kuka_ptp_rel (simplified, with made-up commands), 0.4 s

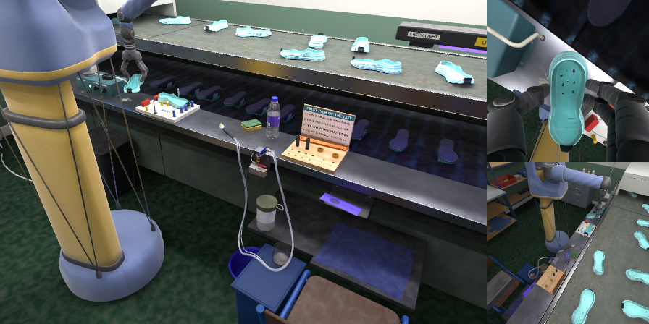R joints 88 2 -122 91 -57 -3 -109, 671 133 880, 0 1 -100, 29 -96 -1, 59, tips 0 -42 177, 15 41 178, -15 39 178. Torso joints 911. Base. Camera -1010 -1080 1562, 80 24 -55, 30 -95 1

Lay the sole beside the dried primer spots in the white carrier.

PTP_REL {A1 4.87, A2 5.94, A3 -3.33, A4 13.09, A5 2.29, A6 -2.77, A7 -14.79}
GRIP(42.3)
SET_thumb({thumb_x 0.0, thumb_y 1.0, thumb_z 0.0})
SET_index({index_x 0.0, index_y -1.2, index_z 0.4})
SET_middle({middle_x 0.0, middle_y -1.3, middle_z 0.0})
